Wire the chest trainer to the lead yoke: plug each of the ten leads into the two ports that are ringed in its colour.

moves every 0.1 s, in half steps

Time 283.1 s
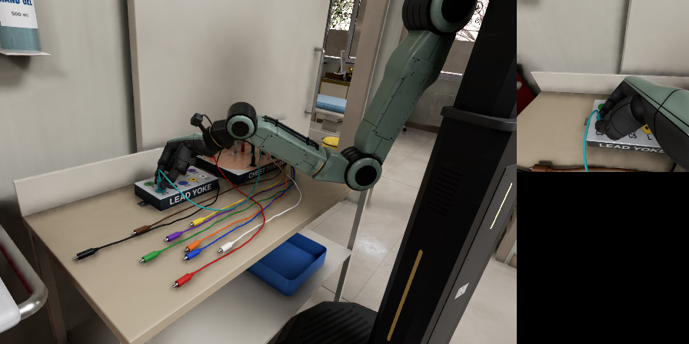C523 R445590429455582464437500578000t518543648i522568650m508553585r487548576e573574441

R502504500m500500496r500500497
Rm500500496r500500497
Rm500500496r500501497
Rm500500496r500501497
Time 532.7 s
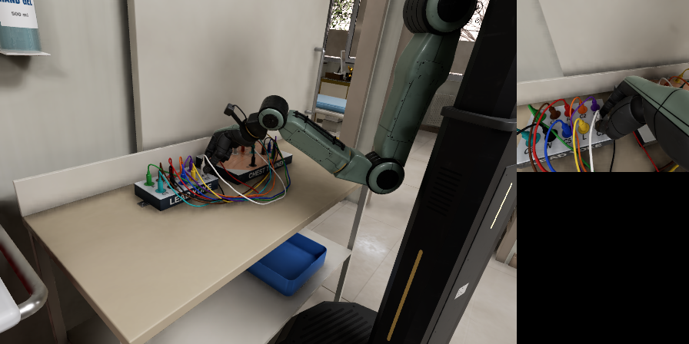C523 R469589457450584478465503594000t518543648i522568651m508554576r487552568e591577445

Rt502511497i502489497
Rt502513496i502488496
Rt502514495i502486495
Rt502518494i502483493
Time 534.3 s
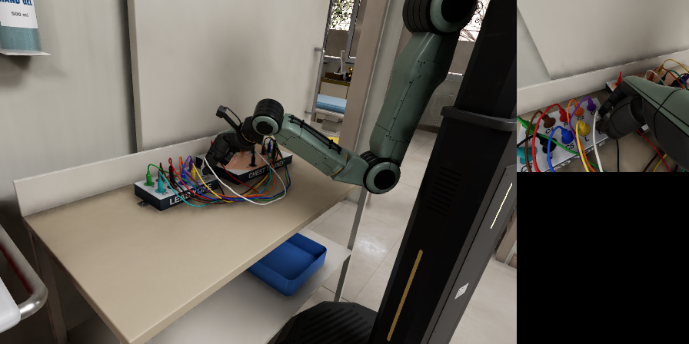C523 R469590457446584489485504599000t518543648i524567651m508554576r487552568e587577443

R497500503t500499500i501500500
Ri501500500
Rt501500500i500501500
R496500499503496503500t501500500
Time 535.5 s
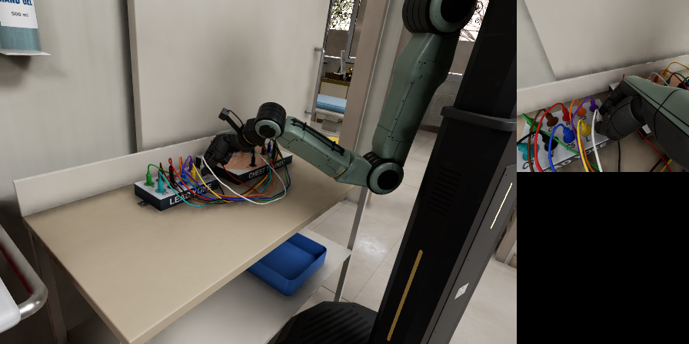C523 R468590456444582489480500598003t518540648i524572650m508553578r487551569e589577444

R498500500t502504501i499495500
R496500499t501505500i499494500
R496500499t501504499i500496499r500500501
Rt502515495i502485494m500500498r500500498
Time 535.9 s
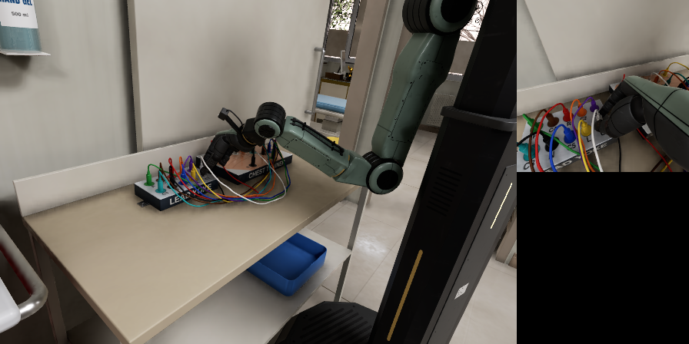C523 R468590456444582489480500598000t519542649i521570651m508552590r487549580e589577444

Rt504526489i505474488m500499496r500500496
Rt504531486i506469485
Ri506470486m500500496r500500496
Rt505531487i506470486m500500496r500500497
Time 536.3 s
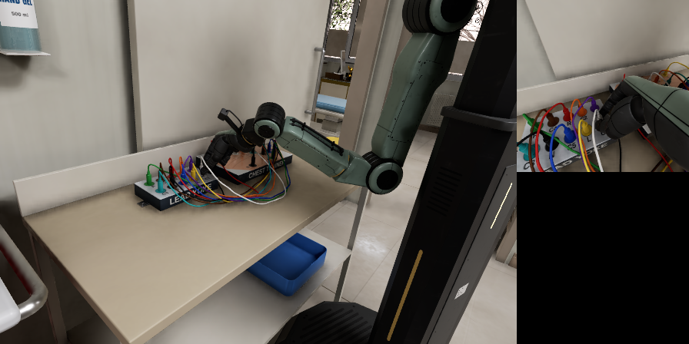C523 R468590456444582489480500598000t518544648i522568650m508552585r487549575e589577444

Rm500500496r500500497
R500500500499500504500m500500496r500501497
R503502503495500511500
R507506504493500515500m500500496r500501497
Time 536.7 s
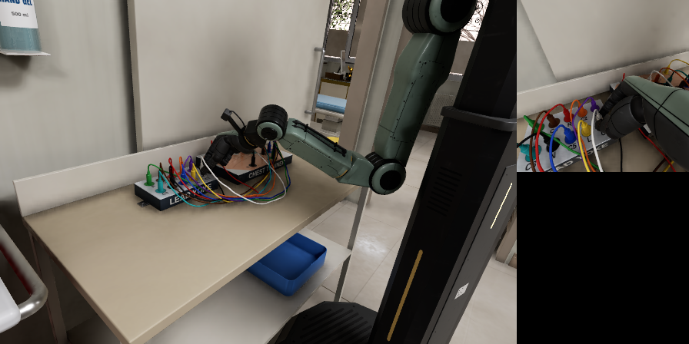C523 R468590457440579487480501598000t518543648i522568650m508552580r487550571e591577444

R505508503496500509500
R502508500m500501497r500501497
R500512500
R500512498
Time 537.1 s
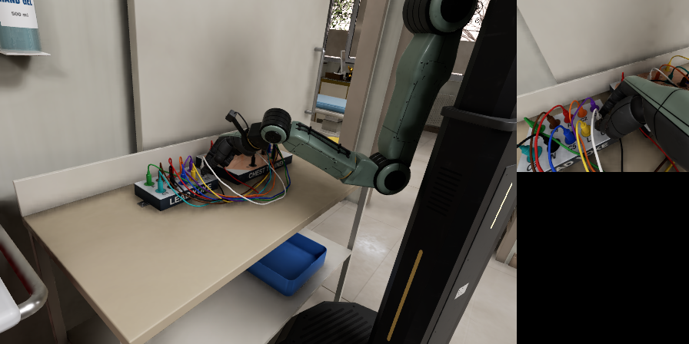C523 R468590457437577486480502598000t519543648i522568650m508553577r487551568e594577444

Rm500501499r499501499
R500512500
hold
hold
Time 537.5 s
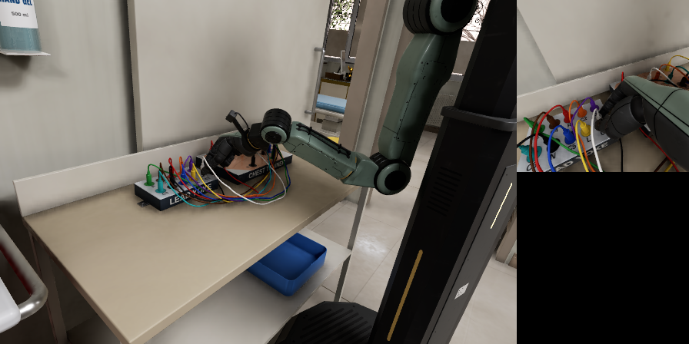C523 R469590457437576486480502598000t519543648i522568650m508554576r486552567e595577444

R500514498t504534485i506467484
R500516498t505537483i507464481
R502520498
R500520498
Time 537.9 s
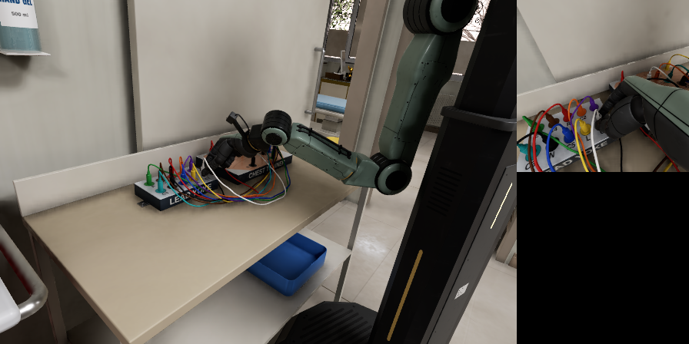C523 R469592457437576486480502598000t519544648i523568650m508554576r486552567e595577444

hold
R500514498
hold
hold
R500508498t502519493i503480492
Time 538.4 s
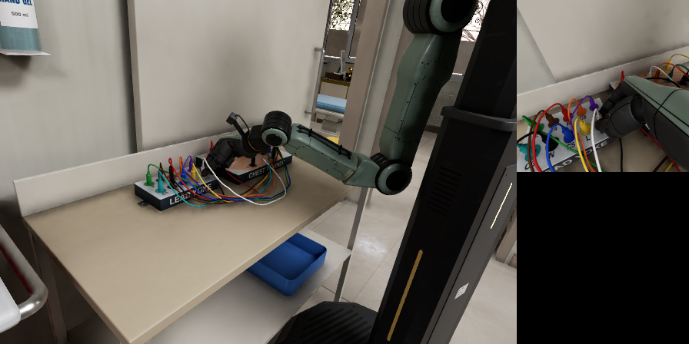C523 R469592457437576486480501598000t519544648i523568650m508554576r486552567e595577444

R500502498t500499500i500499500
Ri499500500
R500502498i499500500
R504498501t500500499i500500499
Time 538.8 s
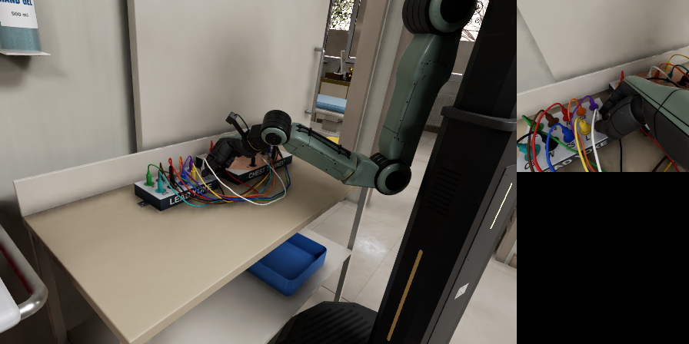C523 R469592456438577486480502598002t519542648i522571651m508554576r486552567e595577444

R510494502t500499500i500500499
R517486506500502500500t500495500i500504499m500500501r500500501
R521476507t501492500i499509499m500501504r500498506
R523456507500502500500t500490500i498511500m500498508r501497508
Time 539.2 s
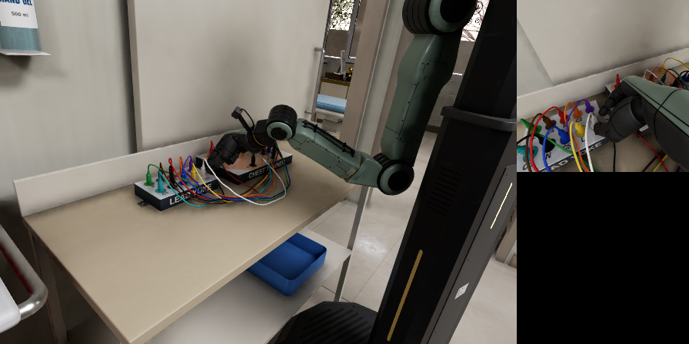C523 R473587458437577487481502598011t519536648i522577649m508554579r486550571e597577445

R521438505t501490500i498511500m500499505r501497508
R513418497500500498500t500489501i498510501m500497506r500499506
R500404490501498494500t500489500i499510500m500498505r500500504
R489396483504498493500t500489500i500510500m500499504
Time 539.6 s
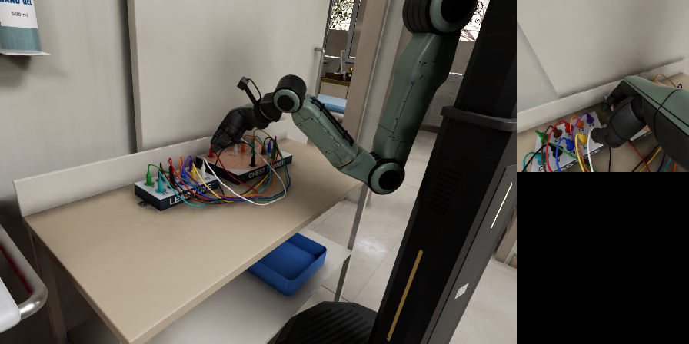C523 R475568457439578487481501598029t519522649i520590650m508551587r486548579e590577444

R484400482504498491500i500507500m500502503
R485420484504498493500m500502502r500500501
R491444488503498495500
R494462492501500496500
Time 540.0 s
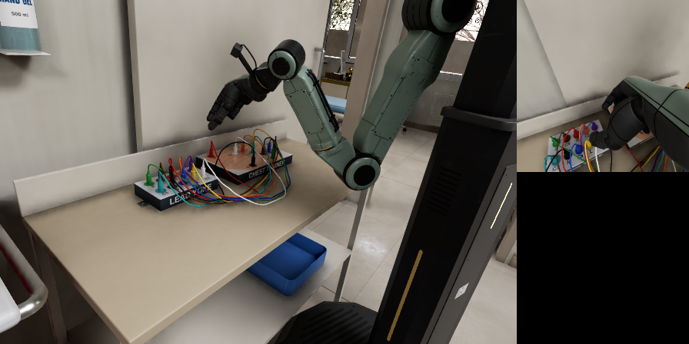C523 R473553454443582489480500598038t519517648i520595650m508553589r487548580e572574440

R495476497
R497488497500500498500
hold
hold
